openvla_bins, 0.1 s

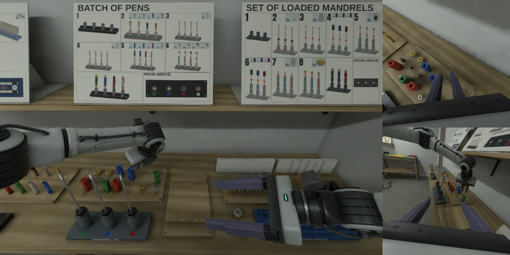R 60 181 411, -89 14 43, 31 -49 81, 100. L -208 150 689, -37 50 78, 71 -39 58, 23. Base. Head 4 31. Camera 1367, 0 -86 -52

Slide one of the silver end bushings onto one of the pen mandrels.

128 128 128 128 128 128 199 128 134 132 125 128 128 46 128 128 128 128 128
